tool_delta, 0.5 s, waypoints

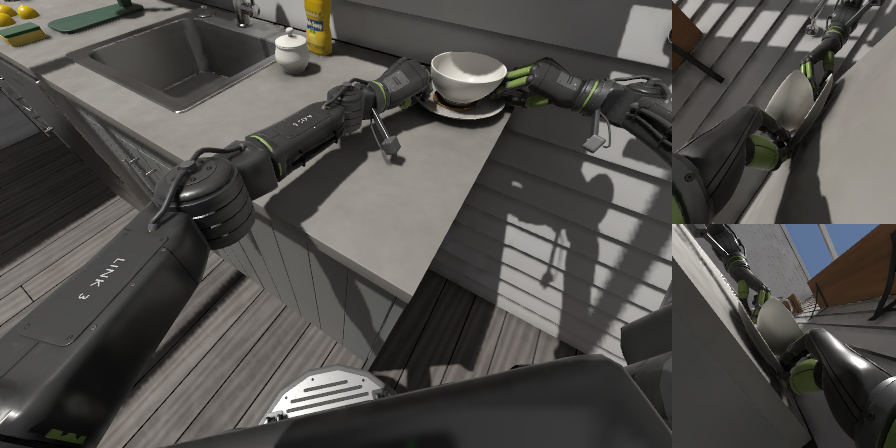R 363 323 587, -50 61 61, -69 -71 14, 0, tips 13 41 123, 21 54 125, 6 54 125, -12 50 122, -27 52 109. L 183 321 587, 45 62 64, -68 70 -20, 0, tips 13 -39 124, 23 -52 125, 6 -52 125, -10 -43 56, -22 -42 51. Camera 342, 0 81 59, 100 0 0

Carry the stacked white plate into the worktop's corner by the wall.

R497504504501500500500t505539477i499476487m499489495r500501500l500500500 L493502501499499500500t506457473i495519490m498518489r499500501l500500500
